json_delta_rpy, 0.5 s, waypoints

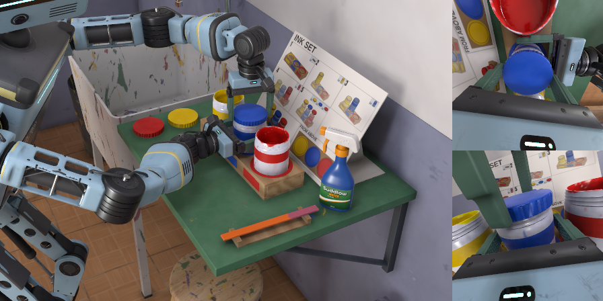R 655 140 947, 85 53 0, 53 -85 -2, 100. L 647 135 1001, 0 0 -100, -96 -28 0, 94. Base. Camera 649 -1237 1854, -4 81 -58, 100 5 0

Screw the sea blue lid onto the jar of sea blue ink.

{"right": {"position": {"x": 2.9, "y": 2.1, "z": 0.0}}, "left": {"position": {"x": 0.4, "y": 0.1, "z": -5.7}, "grip": 0.77}, "base": {"forward": 0.1, "left": 0.0, "turn_left": 0.0}}
